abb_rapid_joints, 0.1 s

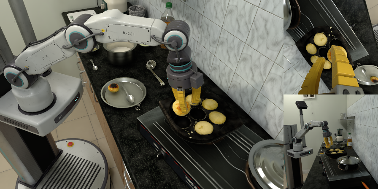R joints -7 50 41 75 65, 661 72 240, 24 3 -97, -82 -53 -22, 35. Torso joints 482. Camera 707 -460 758, -26 68 -68, 93 36 1
MoveAbsJ [-6.7,50.1,41.2,74.7,64.7], vmax, fine, tool0;
g_MoveTo 34.6;
Set_torso [481.7];

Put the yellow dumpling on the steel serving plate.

MoveAbsJ [-6.8,50.2,40.4,75.4,64.8], vmax, fine, tool0;
g_MoveTo 32.0;
